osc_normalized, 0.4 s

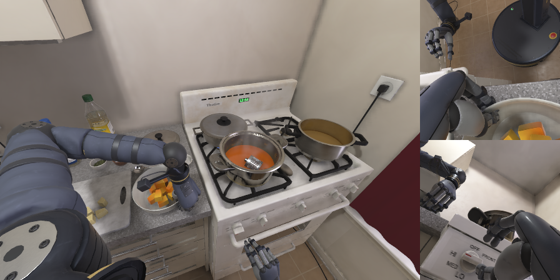R 382 48 821, 50 86 1, 1 -2 100, 35, tips 15 22 125, 23 72 125, 6 72 125, -10 40 66, -21 39 60. L 333 306 944, 10 45 -89, 18 87 47, 0, tips 15 -42 124, 21 -54 126, 5 -55 125, -13 -47 121, -28 -51 109. Base. Head 32 38. Camera 124 46 1473, 67 42 -61, 53 -85 0

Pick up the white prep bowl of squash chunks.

[0.000, 0.000, 0.000, 0.000, 0.000, 0.000, 0.27, 0.000, 0.000, 0.000, 0.000, 0.000, 0.000, 0.000, 0.000, 0.000, 0.000, 0.000, 0.000, 0.000, 0.000, 0.000, 0.001, -0.004, 0.015, 0.000, 0.000, 0.000, 1.00, 0.000, 0.000, 0.000, 0.000, 0.000, 0.000, 0.000, 0.000, 0.000, 0.000, 0.000, 0.000, 0.000, 0.000, 0.000, 0.000, 0.000, 0.000, 0.000, 0.000]
